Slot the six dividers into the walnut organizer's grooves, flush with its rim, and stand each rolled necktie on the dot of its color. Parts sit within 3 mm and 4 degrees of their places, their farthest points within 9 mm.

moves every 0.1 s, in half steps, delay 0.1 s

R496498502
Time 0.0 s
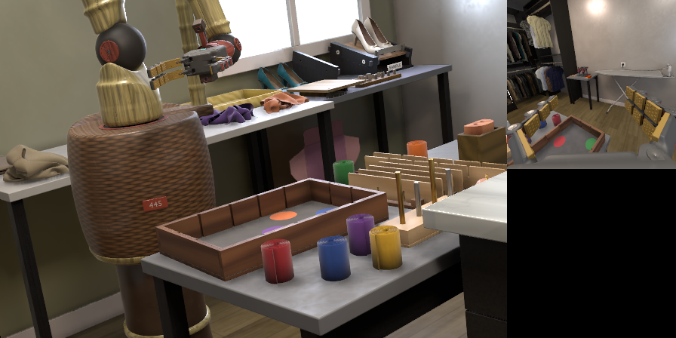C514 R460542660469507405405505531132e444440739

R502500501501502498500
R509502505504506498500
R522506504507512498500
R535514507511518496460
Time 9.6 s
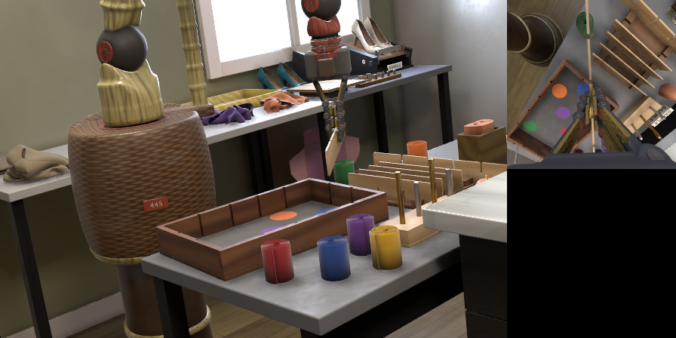C514 R535584659501600500597499477003e467452711

R423512468499538502500
R425512469499538502500
R425512469500536500500
R423512468500536500500
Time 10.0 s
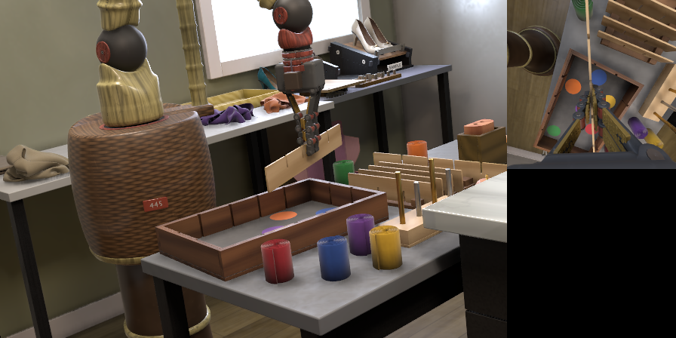C514 R520587652500600500587500451003e461451708

R423510465499538502500
R423512468499538502500
R427516471499536502500
R433518473499532502500
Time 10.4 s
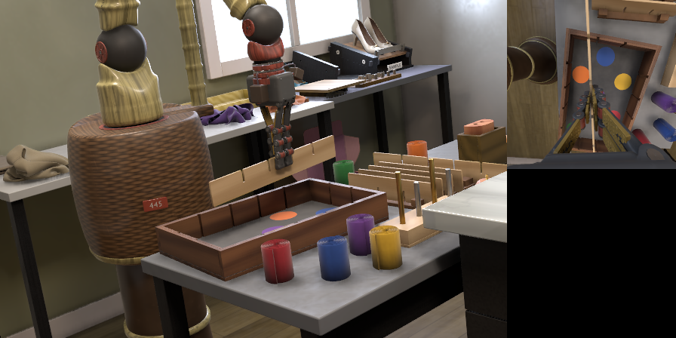C514 R504591644500600500570500429003e454450704

R447520477499526502500
R462522483500520500500
R478522493
R488516499499504502500
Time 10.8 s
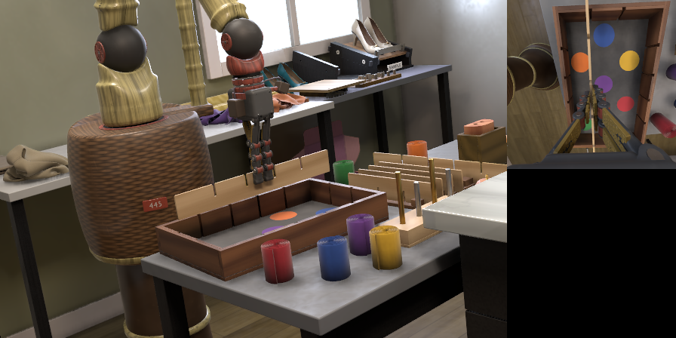C514 R494596640500600500557500418003e450452700

R496506502
R499498502498500499500
hold
hold
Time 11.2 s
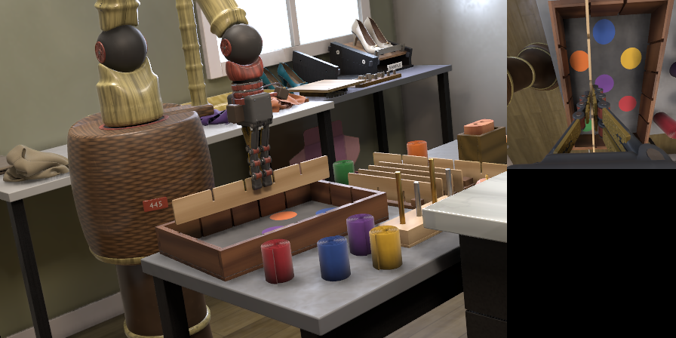C514 R493598640500600499556500417003e451453699

hold
hold
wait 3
R497498500
R497500500
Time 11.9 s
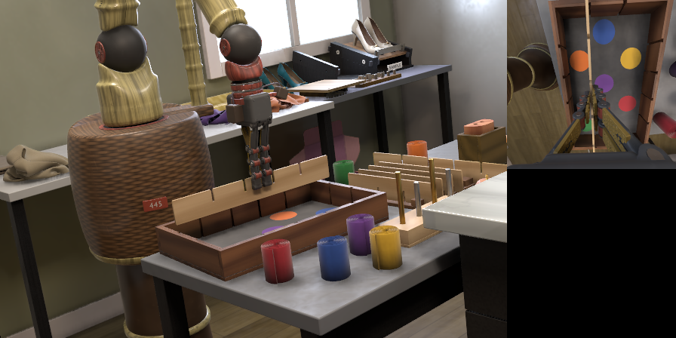C514 R493598640500600500556500417003e450453699

R498502499
R501502498
R500504500
R498506499
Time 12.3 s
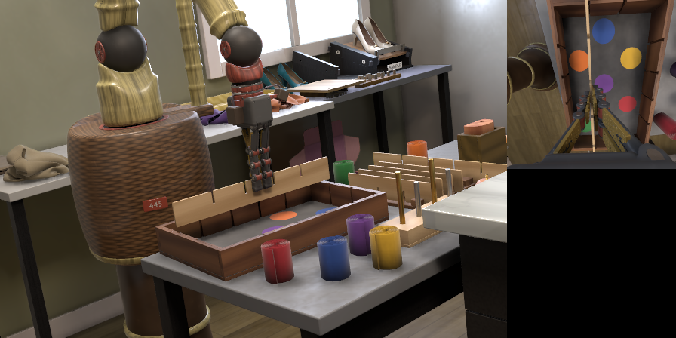C514 R493599639500600500556500417003e451454698

R497510500
R497512500
R499514502
R499514502
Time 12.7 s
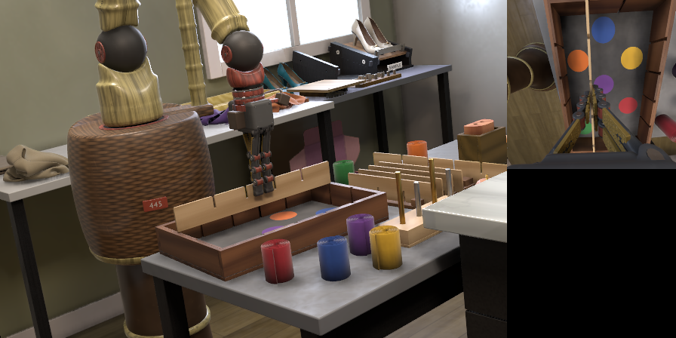C514 R494602639500600500556500417003e452455697

R496514502
R498512503
R498508503
hold
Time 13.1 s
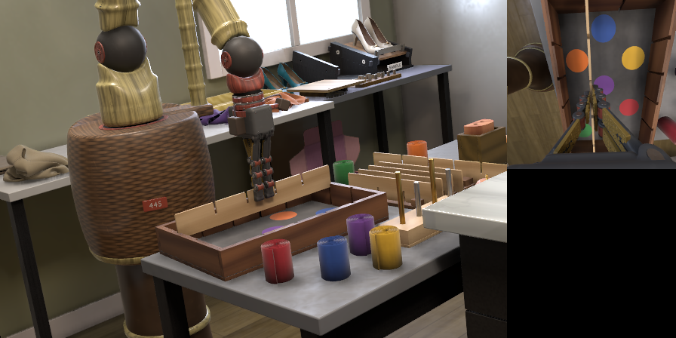C514 R494604638500600500556499417003e453457696

R498502503500500500500
hold
hold
R498500503499500502540
R498498503499500502540
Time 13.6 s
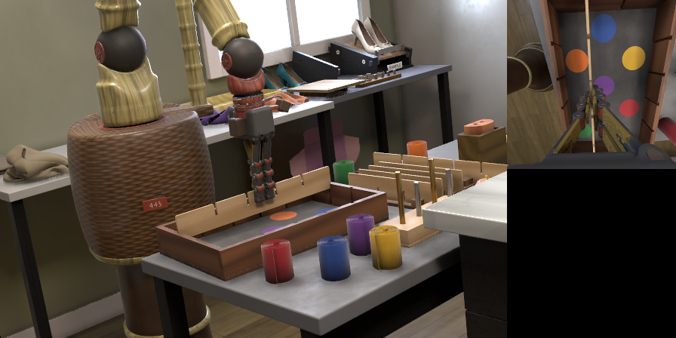C514 R494605638501600500557499418003e453457696

R498496503500500500540
R498496503500500500540
R498494503500496500540
R496492502500490500540
